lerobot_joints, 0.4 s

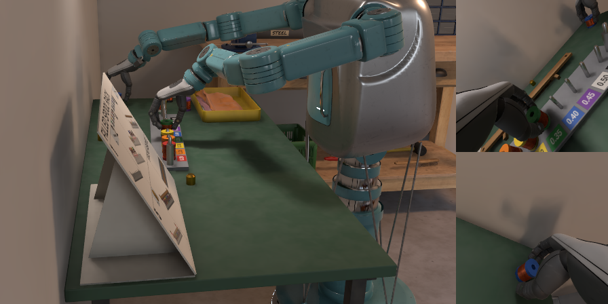R joints 81 43 -78 53 48 -49 51, 704 -449 33, 7 -3 -100, 89 -46 7, 51, tips 15 14 124, 21 79 126, 4 80 125. L joints 87 13 -93 94 33 -74 80, 566 -26 59, 10 -1 -99, -98 17 -10, 26, tips 15 -28 124, 22 -71 125, 4 -68 125. Torso joints 232. Base. Camera 691 1512 535, -18 -92 -34, -98 18 3
{"right_j1.pos": 81.1, "right_j2.pos": 42.8, "right_j3.pos": -77.5, "right_j4.pos": 52.8, "right_j5.pos": 48.2, "right_j6.pos": -49.5, "right_j7.pos": 50.7, "right_grip.pos": 53, "right_thumb_x.pos": 14.6, "right_thumb_y.pos": 13.9, "right_thumb_z.pos": 124.5, "right_index_x.pos": 21.2, "right_index_y.pos": 79.4, "right_index_z.pos": 125.7, "right_middle_x.pos": 3.6, "right_middle_y.pos": 80.2, "right_middle_z.pos": 125.5, "left_j1.pos": 86.7, "left_j2.pos": 13.0, "left_j3.pos": -92.6, "left_j4.pos": 93.8, "left_j5.pos": 33.4, "left_j6.pos": -74.2, "left_j7.pos": 79.6, "left_grip.pos": 27, "left_thumb_x.pos": 14.7, "left_thumb_y.pos": -28.3, "left_thumb_z.pos": 124.4, "left_index_x.pos": 21.6, "left_index_y.pos": -71.1, "left_index_z.pos": 125.0, "left_middle_x.pos": 3.7, "left_middle_y.pos": -67.8, "left_middle_z.pos": 125.3, "t1.pos": 231.9, "forward.pos": 0.0, "left.pos": 0.0, "turn_left.pos": 0.0}

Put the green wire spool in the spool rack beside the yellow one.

{"right_j1.pos": 81.1, "right_j2.pos": 42.9, "right_j3.pos": -77.5, "right_j4.pos": 52.8, "right_j5.pos": 48.2, "right_j6.pos": -49.5, "right_j7.pos": 50.7, "right_grip.pos": 53, "right_thumb_x.pos": 14.7, "right_thumb_y.pos": 13.3, "right_thumb_z.pos": 124.4, "right_index_x.pos": 21.2, "right_index_y.pos": 79.6, "right_index_z.pos": 125.7, "right_middle_x.pos": 3.6, "right_middle_y.pos": 80.3, "right_middle_z.pos": 125.5, "left_j1.pos": 85.5, "left_j2.pos": 12.8, "left_j3.pos": -93.1, "left_j4.pos": 93.0, "left_j5.pos": 32.1, "left_j6.pos": -73.3, "left_j7.pos": 79.8, "left_grip.pos": 12, "left_thumb_x.pos": 15.6, "left_thumb_y.pos": -40.8, "left_thumb_z.pos": 121.1, "left_index_x.pos": 21.3, "left_index_y.pos": -63.6, "left_index_z.pos": 123.5, "left_middle_x.pos": 3.9, "left_middle_y.pos": -62.5, "left_middle_z.pos": 123.5, "t1.pos": 231.9, "forward.pos": -0.2, "left.pos": -0.1, "turn_left.pos": 0.0}
